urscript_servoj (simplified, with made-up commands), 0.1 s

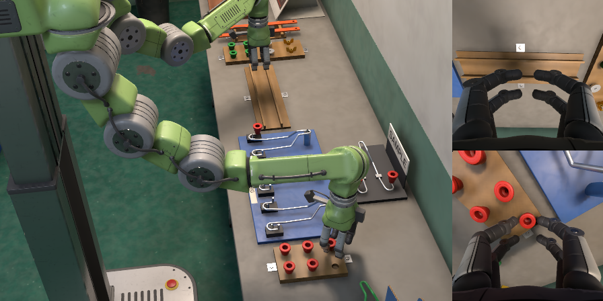R joints 8 22 19 55 141 117 78, 582 -270 41, 0 0 -100, 58 81 -1, 30, tips 19 -23 147, 18 24 147, -18 23 147, -18 -23 147. L joints 29 11 32 65 127 139 7, 498 429 109, 0 0 -100, 1 100 0, 16, tips 19 16 130, 18 -16 131, -18 -16 131, -18 16 131. Torso joints 777. Base. Camera 261 -1222 1179, 5 76 -65, 99 -11 -4
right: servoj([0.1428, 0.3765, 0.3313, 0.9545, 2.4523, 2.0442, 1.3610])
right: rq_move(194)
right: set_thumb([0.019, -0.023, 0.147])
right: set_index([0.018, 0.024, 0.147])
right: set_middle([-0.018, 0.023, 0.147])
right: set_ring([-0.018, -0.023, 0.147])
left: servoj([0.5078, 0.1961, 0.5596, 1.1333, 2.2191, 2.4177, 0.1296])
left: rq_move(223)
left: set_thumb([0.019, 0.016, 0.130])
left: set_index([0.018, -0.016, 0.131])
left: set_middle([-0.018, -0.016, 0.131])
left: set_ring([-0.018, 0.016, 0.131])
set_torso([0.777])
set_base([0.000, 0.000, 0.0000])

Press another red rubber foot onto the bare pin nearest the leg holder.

right: servoj([0.1420, 0.3770, 0.3290, 0.9544, 2.4554, 2.0394, 1.3644])
right: rq_move(214)
right: set_thumb([0.019, -0.021, 0.146])
right: set_index([0.018, 0.022, 0.146])
right: set_middle([-0.018, 0.021, 0.146])
right: set_ring([-0.018, -0.021, 0.146])
left: set_thumb([0.019, 0.017, 0.130])
set_base([0.000, 0.000, -0.0001])
